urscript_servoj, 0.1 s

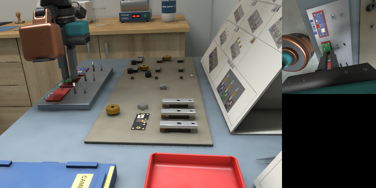R joints 0 3 105 0 72 103, 676 1 39, 0 1 -100, 97 -23 0, 10. Camera 769 -625 230, 11 92 -38, 99 -14 -5
servoj([0.0012, 0.0525, 1.8314, 0.0061, 1.2535, 1.8028])
rq_move(231)

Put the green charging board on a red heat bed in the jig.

servoj([0.0019, 0.0554, 1.8416, 0.0061, 1.2407, 1.8023])
rq_move(238)
